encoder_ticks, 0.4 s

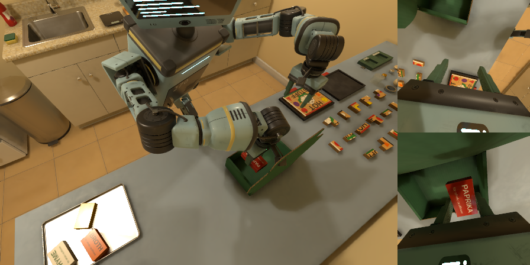R joints 133 22 -104 80 106 -85 67, 574 -115 982, 0 0 -100, -21 -98 0, 51. L joints 135 29 -90 83 104 -100 -48, 554 160 1072, -1 0 -100, -98 21 1, 70. Torso joints 399. Base. Camera 643 -470 1584, -41 40 -82, 72 69 -2
3560,2299,865,2953,3253,1080,2814,51,3579,2380,1022,2987,3233,907,1507,70,399,0,0,2048

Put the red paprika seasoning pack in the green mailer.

3507,2122,884,2759,3241,1079,2805,48,3578,2380,1022,2987,3233,908,1507,70,399,0,0,2048
